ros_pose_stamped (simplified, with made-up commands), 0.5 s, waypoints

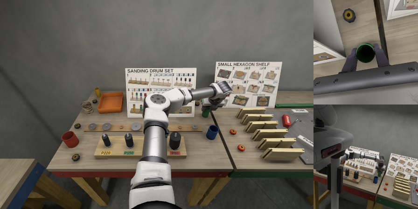R 869 -309 57, 39 0 -92, 1 -100 0, 39. Base. Head 0 41. Camera 254 0 635, 75 0 -66, 0 -100 0
pose: {position: {x: 0.8687, y: -0.3092, z: 0.0575}, orientation: {x: 0.981, y: 0.004, z: 0.196, w: 0.002}}
gripper: {position: 0.0390}
base: {forward: 0.0000, left: 0.0000, turn_left: 0.000}
head: {pan: -0.001, tilt: 0.720}

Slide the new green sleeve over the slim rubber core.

pose: {position: {x: 0.8565, y: -0.2865, z: 0.1421}, orientation: {x: 0.981, y: 0.004, z: 0.196, w: 0.002}}
gripper: {position: 0.0374}
base: {forward: 0.0001, left: 0.0001, turn_left: 0.000}
head: {pan: -0.002, tilt: 0.720}
